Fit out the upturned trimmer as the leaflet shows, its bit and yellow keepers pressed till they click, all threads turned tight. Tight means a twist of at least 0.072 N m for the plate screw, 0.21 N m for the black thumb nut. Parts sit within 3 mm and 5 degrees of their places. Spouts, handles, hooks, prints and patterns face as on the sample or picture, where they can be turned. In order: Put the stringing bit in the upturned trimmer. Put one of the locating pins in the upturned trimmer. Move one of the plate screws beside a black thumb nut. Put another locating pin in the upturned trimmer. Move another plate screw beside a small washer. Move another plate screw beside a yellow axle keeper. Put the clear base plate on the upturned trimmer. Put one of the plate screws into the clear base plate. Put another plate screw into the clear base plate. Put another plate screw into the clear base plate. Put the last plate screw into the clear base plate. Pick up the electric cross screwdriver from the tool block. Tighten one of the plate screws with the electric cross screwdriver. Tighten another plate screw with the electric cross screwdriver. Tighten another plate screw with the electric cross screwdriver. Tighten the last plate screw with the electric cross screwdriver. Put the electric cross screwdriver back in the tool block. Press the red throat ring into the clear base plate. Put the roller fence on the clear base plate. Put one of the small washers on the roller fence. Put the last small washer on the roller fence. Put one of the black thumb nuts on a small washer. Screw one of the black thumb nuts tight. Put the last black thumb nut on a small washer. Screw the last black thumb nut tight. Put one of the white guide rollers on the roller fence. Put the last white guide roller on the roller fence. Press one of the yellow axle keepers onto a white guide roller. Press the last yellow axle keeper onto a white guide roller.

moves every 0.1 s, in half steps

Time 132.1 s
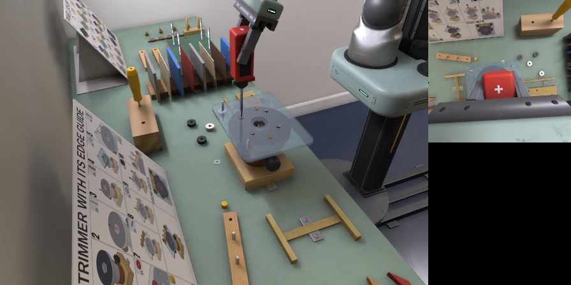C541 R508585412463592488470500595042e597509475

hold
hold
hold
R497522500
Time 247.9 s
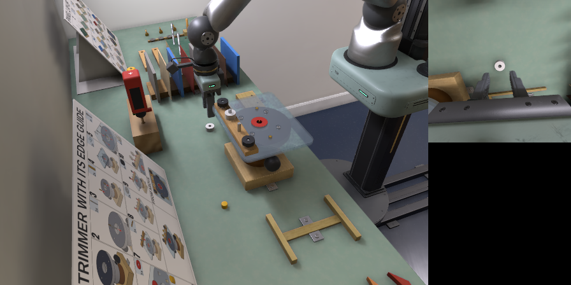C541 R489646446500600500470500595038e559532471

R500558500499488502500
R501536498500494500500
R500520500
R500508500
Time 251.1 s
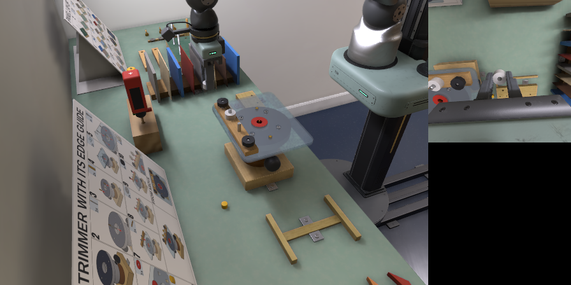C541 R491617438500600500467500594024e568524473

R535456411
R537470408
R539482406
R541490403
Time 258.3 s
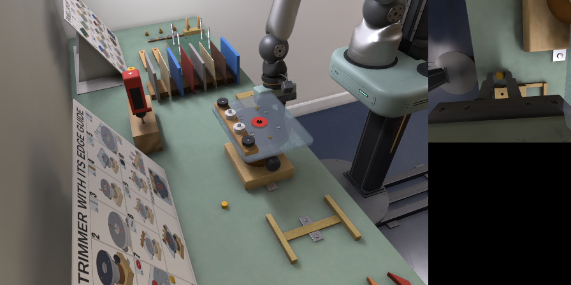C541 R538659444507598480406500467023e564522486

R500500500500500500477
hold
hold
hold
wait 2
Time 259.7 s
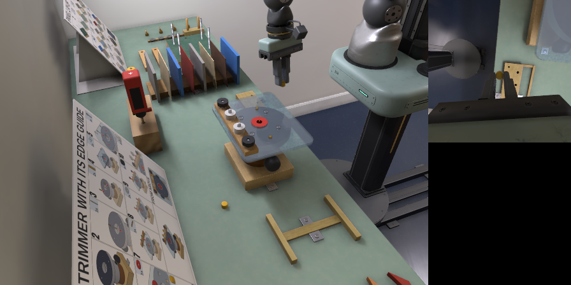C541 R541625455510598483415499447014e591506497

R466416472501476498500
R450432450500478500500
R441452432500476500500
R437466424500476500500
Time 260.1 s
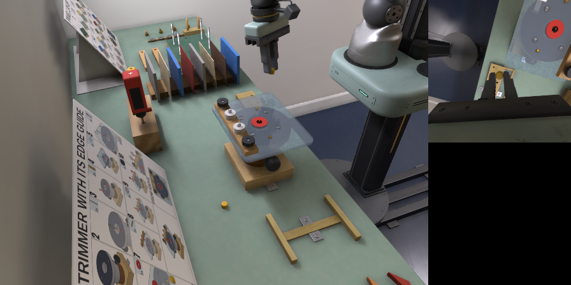C541 R530611443513598486427500432014e589507495

R437478422500476500500
R436486419498476499500
R436494419498478499500
R436498419497478500500
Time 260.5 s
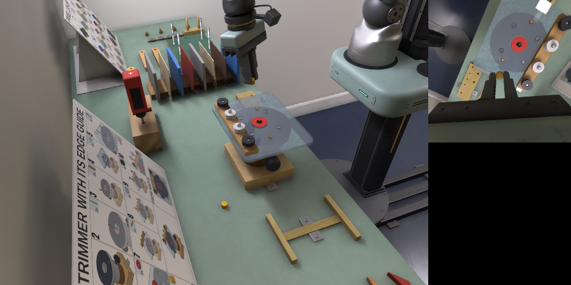C541 R516609425517598488440501420014e572516487

R439500421497480500500
R443504426499484502500
R456514442499490502500
R471522463
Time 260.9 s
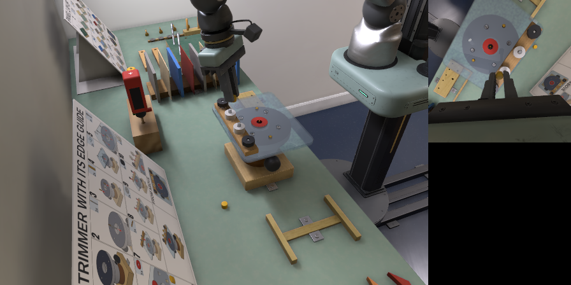C541 R505611410518598489449500414014e559529477

R485520483
R496516495500500500500
hold
R500504500
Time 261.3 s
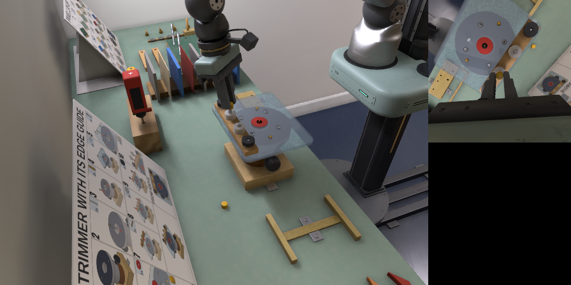C541 R504613409518598489449500414014e557532475

hold
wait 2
R499504502
R499514502
R500522500
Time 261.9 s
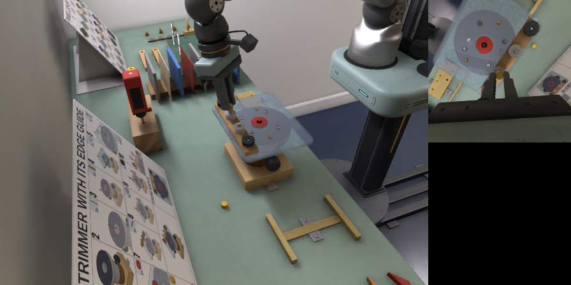C541 R503615409518598489449500414014e557533475

R500524500
R500520500
R500522500
R500520500
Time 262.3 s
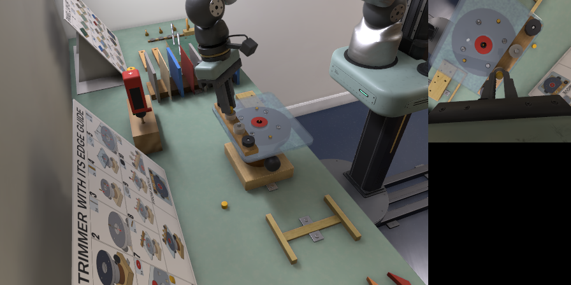C541 R504616409518598489449499414014e556533475

R500510500
R500500500
R500498500
hold
hold
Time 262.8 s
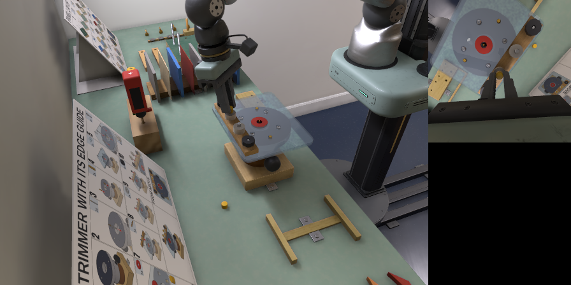C541 R504616409518598489449500414014e556533475

hold
R500516500
R500528500
R500530500
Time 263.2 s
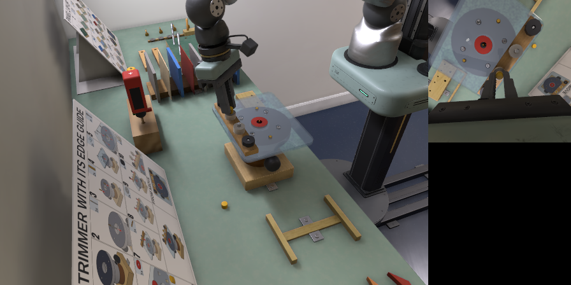C541 R504617409518598488449499414014e556533475

R500526500
R500512500
R500498500
R500496500
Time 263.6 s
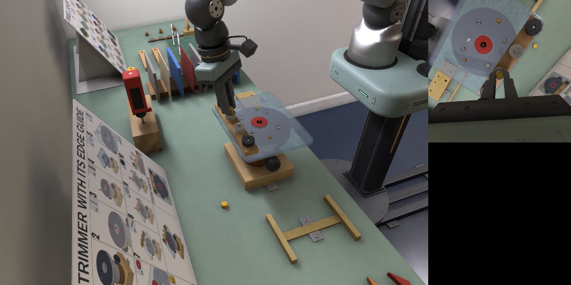C541 R504617409518598489449500414014e556533475

hold
hold
R500500500
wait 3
R500500500500500500510
R500500500500500500509
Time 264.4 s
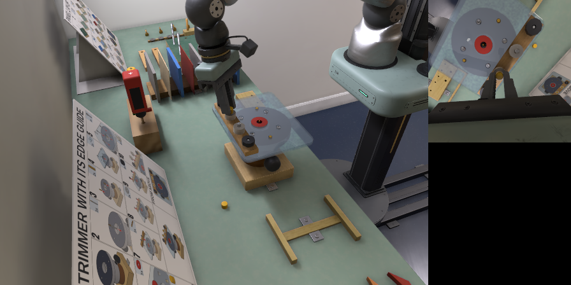C541 R504617409518598489449500414019e556533475

hold
hold
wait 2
R500486500
R498472499
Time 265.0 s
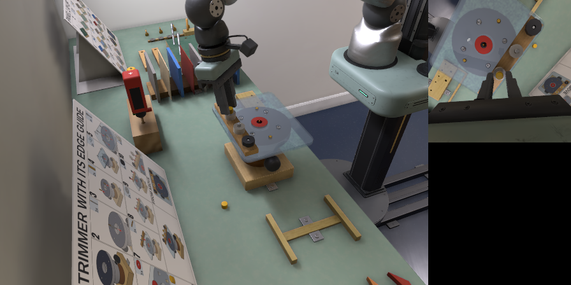C541 R503616409518598489449500414023e556533475

R489474484500496500500
R478488466502490501500
R475508451500480503500
R476524442499470504500
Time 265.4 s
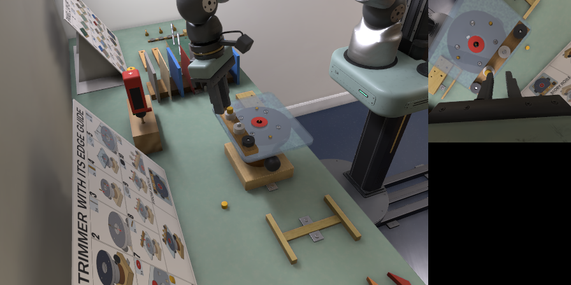C541 R500613402518598491456499410023e553539469

R481538443501466506500
R487548445501466506500
R490552450498466506500
R492554454498466506500
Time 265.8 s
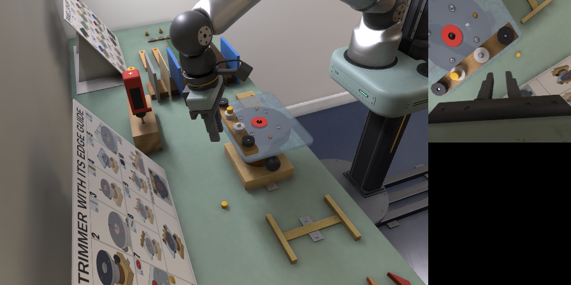C541 R496623390516599495482498402023e549554458

R497556458500466507500
R500558460501466508500
R502560461501466508500
R502562464500466507500
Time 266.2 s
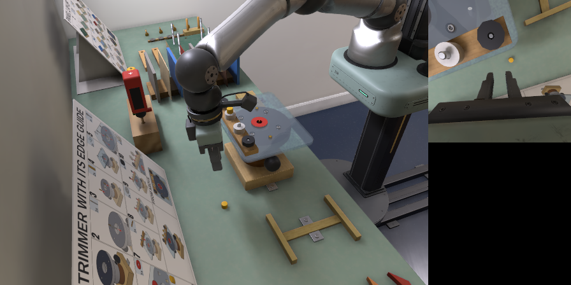C541 R496635381511599500509499400023e549567448

R504562468500468507500
R506562469501470508500
R508556473500480507500
R506546479499490504500
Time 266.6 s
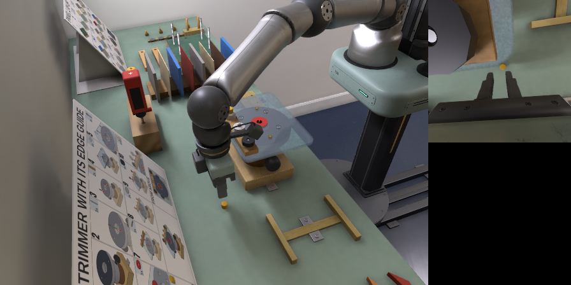C541 R497649374505600502530500405023e551576442

R502528491
R502518497500498500500
R500506500
R500502500
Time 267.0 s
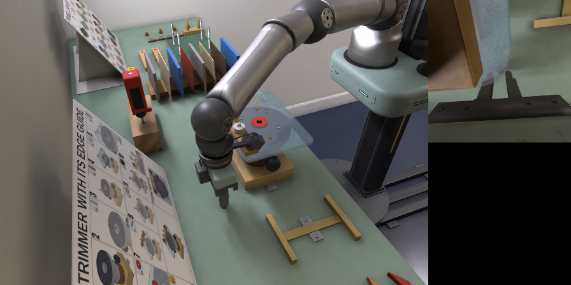C541 R498654373505600501532500405023e551579441

hold
hold
R500516500
R502532501
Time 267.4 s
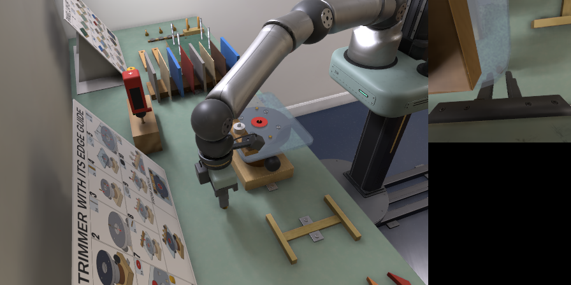C541 R498655373505600501532500405023e551580441

R503530500
R500518500
R500508500
hold
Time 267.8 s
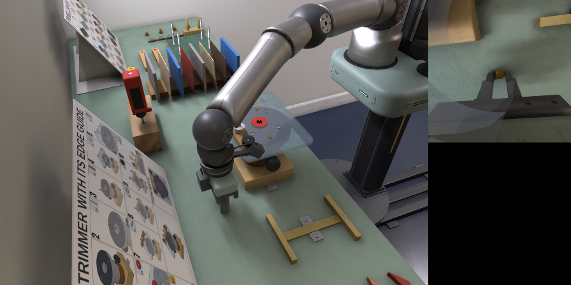C541 R498660373505600502532500405023e551582441

hold
hold
R500500500500500500477
hold
